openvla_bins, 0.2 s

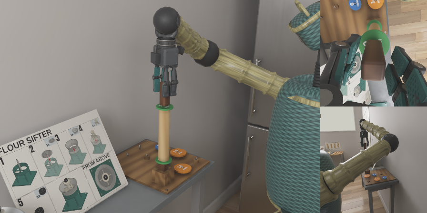R 16 -60 1352, -2 94 35, 47 32 -82, 49. Camera 1602, 1 -94 -35

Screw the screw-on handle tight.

128 128 128 128 106 121 113
